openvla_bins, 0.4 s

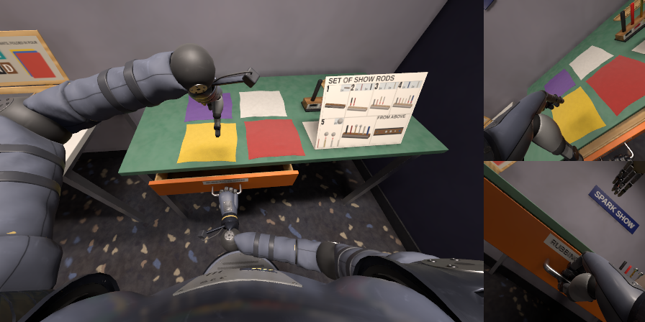R -79 153 737, -9 -7 99, -10 -99 -8, 0, tips 15 44 124, 20 53 125, 4 50 123, -13 52 121, -28 59 109. L -72 -127 494, 0 58 81, 5 81 -58, 96, tips 15 12 123, 21 -106 124, 4 -106 125, -13 -107 122, -28 -104 102. Base. Head -3 54. Camera 1381, 0 -58 -81

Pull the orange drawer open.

131 160 105 128 128 128 0 128 128 128 128 128 128 128 128 128 128 128 128 128 128 128 128 128 128 128 128 128 255 128 128 128 128 128 128 128 128 128 128 128 128 128 128 128 128 128 128 128 128
